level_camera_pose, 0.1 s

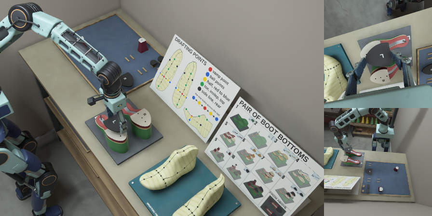R -177 1169 888, 0 100 1, -60 -1 80, 87. Base. Camera 1323, 1 77 64, 100 -1 0
R456792472500600501440499580087 B500500500

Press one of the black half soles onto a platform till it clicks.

R457794467500600501440499580074
